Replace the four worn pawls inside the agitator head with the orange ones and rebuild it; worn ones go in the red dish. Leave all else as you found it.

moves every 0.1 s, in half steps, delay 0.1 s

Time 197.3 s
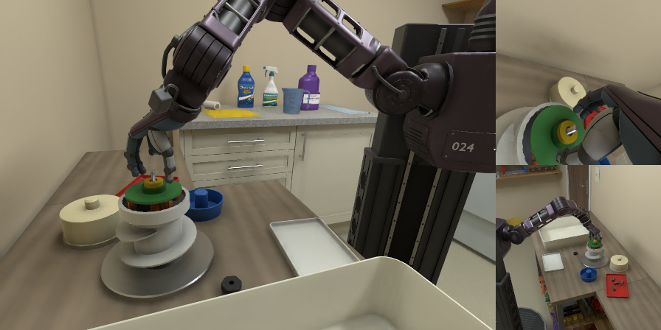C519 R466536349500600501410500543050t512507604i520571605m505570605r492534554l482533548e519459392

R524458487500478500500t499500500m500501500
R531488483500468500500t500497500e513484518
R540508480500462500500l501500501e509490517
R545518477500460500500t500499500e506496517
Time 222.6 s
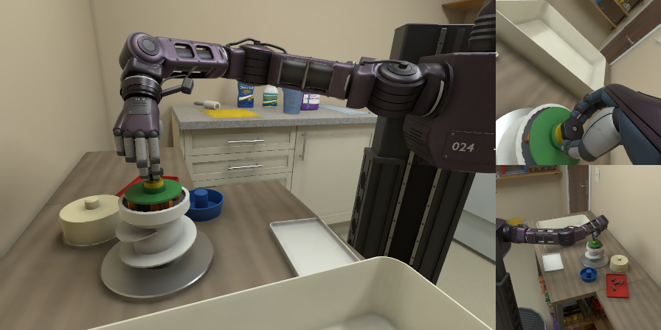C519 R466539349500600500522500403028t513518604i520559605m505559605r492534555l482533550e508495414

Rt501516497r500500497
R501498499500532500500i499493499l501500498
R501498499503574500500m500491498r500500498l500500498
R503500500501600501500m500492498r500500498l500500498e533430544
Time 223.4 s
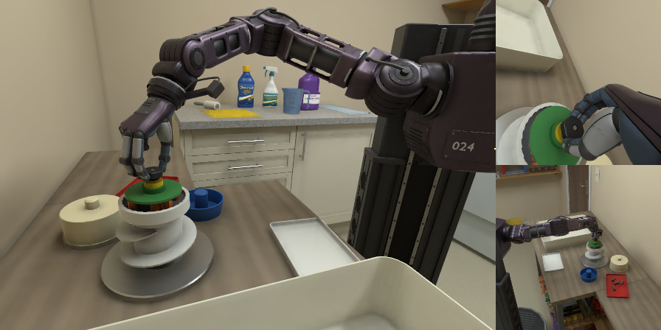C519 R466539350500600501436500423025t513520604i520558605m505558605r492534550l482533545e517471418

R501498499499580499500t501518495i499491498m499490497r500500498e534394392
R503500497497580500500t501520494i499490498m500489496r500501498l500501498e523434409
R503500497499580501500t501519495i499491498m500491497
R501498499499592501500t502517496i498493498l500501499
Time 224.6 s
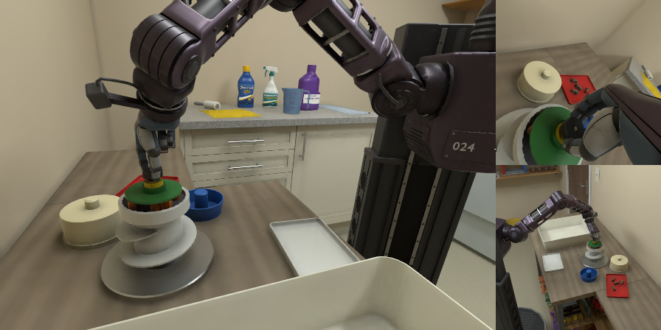C519 R466539349500600501464499593025t512520604i520558605m505558605r492536547l482535543e520463367

R501498499e501518470
R503498500497506500500t504520494i498489497e500504492
hold
hold
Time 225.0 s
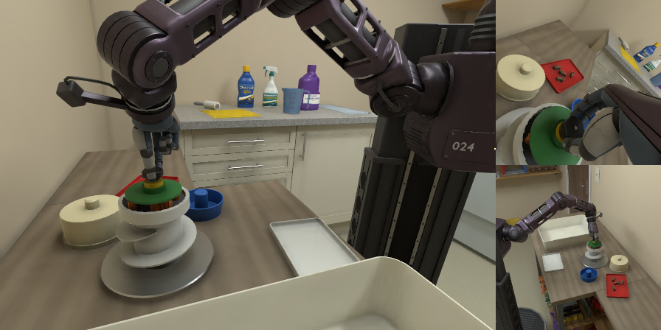C519 R466539349500600500478500597025t513520604i520559605m505558605r492536547l482535543e521465363

R500498500500498500500t501511497i499494498m500493498
R500498500500494500500t500501500i500499500m500499500
R501498499500480500500t500498500i500502500m500502500
R501498499500462500500t500496500i500504500m500504500
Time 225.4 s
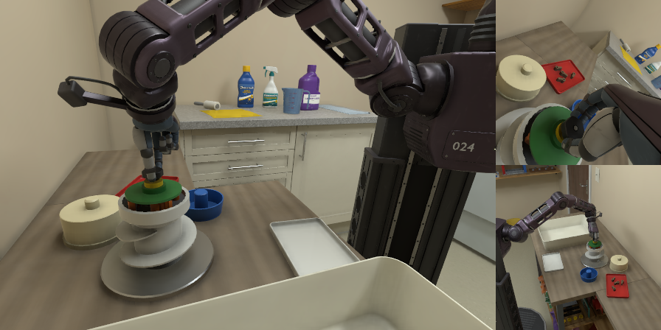C519 R466539349500600501472499596028t513519604i520560605m504559606r492536547l482535543e521464364

R501500501500434500500t500494500i500507500m500507500r500500501l500500501
R500498503500410500500m501506499r500499503l500498502e499466578
R503498503499398499500t500497500i500503500m501503499r500498507l501498505e492472602
R503498500497394500500m501500500l500499503
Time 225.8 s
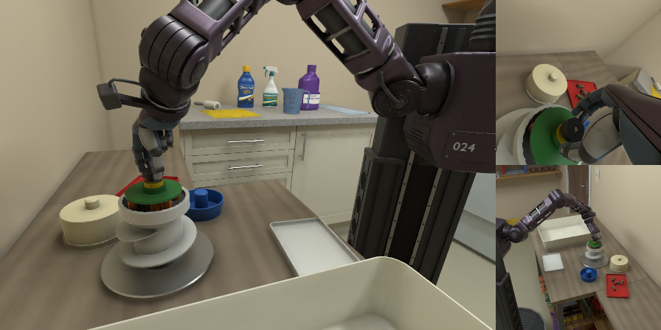C519 R466539349501600500419500558040t512513604i520566605m505566605r492534551l482533546e521458377

R503500500499394501500i500499500r500500503l500500502
R504500499500396500500r500500502l500500501
R503500500500396500500r500500502e502502583
R501498501500400500500l500500501
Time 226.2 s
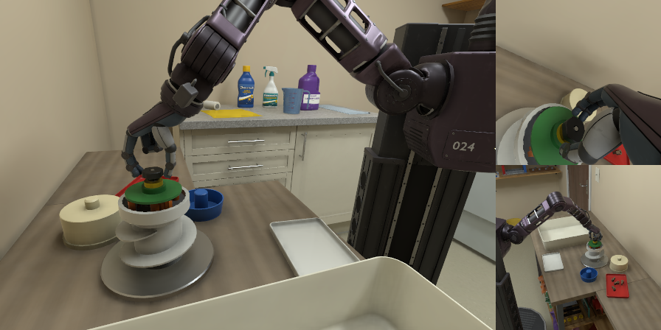C519 R466539349501600500400501496039t512513604i520565605m506565606r492534554l482533547e522455395

R501498501500410500500l500500501
R501498499500422500500l500499502
R500498500501430501500
R500500500501428501500
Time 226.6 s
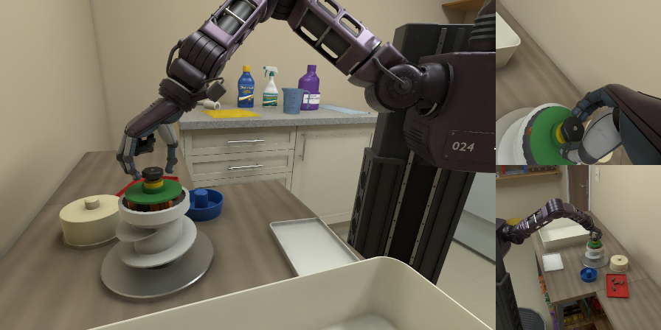C519 R466539350500600500418501442039t512513604i520565605m506565606r492534555l482533549e520461409

R500500500500422500500
R501500499500414500500
R504500496500404500500
R506498494500396500500
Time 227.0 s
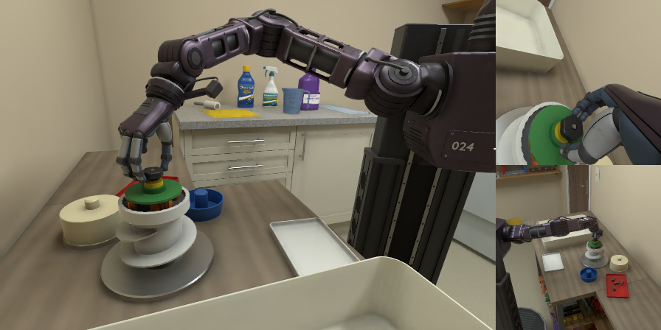C519 R466539350501600501464501407039t512513604i520565605m506565606r492534555l482532550e514483422

R503498494499392501500
R503498497499412501500
R503498500501450501500
R503498500501484501500
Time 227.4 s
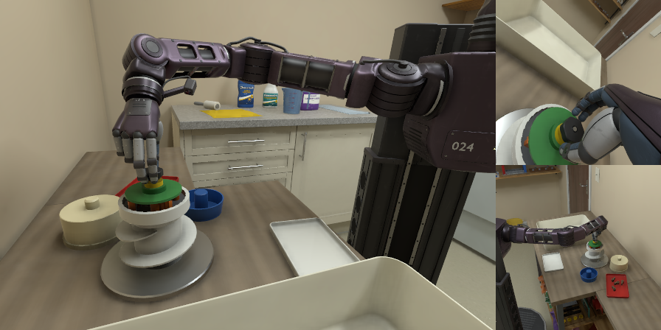C519 R466539349501600500521500402039t512513604i520565605m506565606r492534555l482532550e508495414

hold
hold
Rt500504500i500495500m500495500
Rt500505500
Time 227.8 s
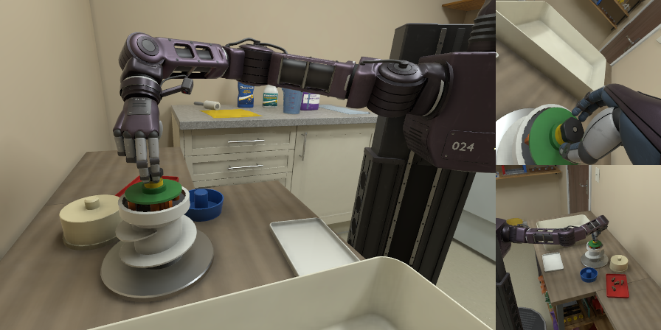C519 R466539349500600500522500403035t512515604i520563605m506563606r492534555l482532550e508495414

Ri500495500m500494500
Rt500504500i500495500m500494500
Rt500499500i500495500m500494500
Ri500494500m500499500
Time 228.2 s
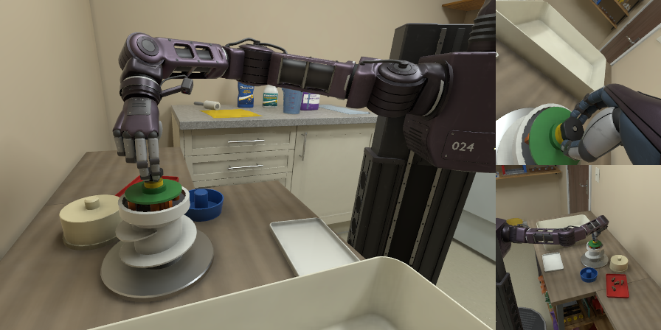C519 R466539349500600500522500402029t512517604i520559606m506558606r492534555l482532550e508495414

Rt501507499i499497499m500496498
Rt502517496i499494498m499493497r500500498l501501498
R501500501500504500500t502519496
R501498501501540501500t501516496r500500497
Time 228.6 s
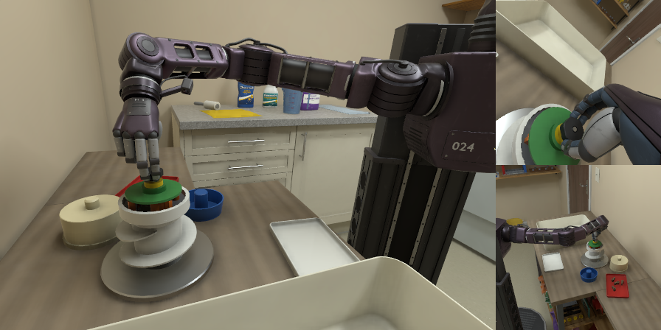C519 R466539349500600500521500402026t513519604i520558605m505557605r492534554l482533548e508495414

R503498500501580501500i499492498m500492497l501500498
R503500500500602500500t501516496i498490497r500500498e534424540
R501500501500606500500t501519495i498489497m500490496r500500498l500500498
R501498501499596501500t502521494i498488497m500489496r500500498l500500498
